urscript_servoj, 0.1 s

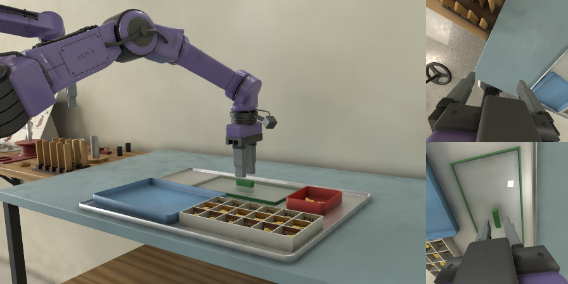R joints 119 21 -20 54 29 -75 -81, 585 -519 55, 0 0 -100, 94 -34 0, 31. L joints 136 -9 28 56 16 -97 57, 585 38 230, 0 0 -100, 0 -100 0, 94. Torso joints 683. Base. Camera -494 -815 327, 93 33 -17, 33 -94 -3
servoj([2.0829, 0.3680, -0.3463, 0.9406, 0.5142, -1.3132, -1.4053]) # right
rq_move(171) # right
servoj([2.3714, -0.1491, 0.4815, 0.9855, 0.2787, -1.6862, 1.0011]) # left
rq_move(0) # left
set_torso([0.683])
set_base([0.000, 0.000, 0.0000])

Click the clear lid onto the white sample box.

servoj([2.0314, 0.3621, -0.3553, 0.9367, 0.5401, -1.2666, -1.4385]) # right
rq_move(179) # right
servoj([2.3740, -0.1476, 0.4813, 0.9915, 0.2769, -1.6817, 0.9992]) # left
set_base([0.000, 0.000, 0.0001])
